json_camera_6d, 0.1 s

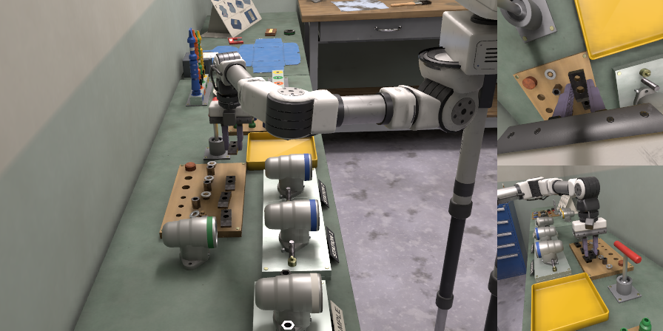R -41 -55 1511, 5 88 47, 99 1 -11, 25. Base. Camera 746, -5 -88 -46
{"arm": {"position": [-0.041, -0.055, 1.511], "rotation": [0.099, -0.477, 0.873, 0.994, 0.006, -0.109], "gripper": 0.025}, "base": [0.000, 0.000, 0.000]}

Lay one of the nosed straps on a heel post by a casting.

{"arm": {"position": [-0.014, -0.100, 1.473], "rotation": [0.081, -0.477, 0.875, 0.996, -0.003, -0.094], "gripper": 0.000}, "base": [0.000, 0.000, 0.000]}
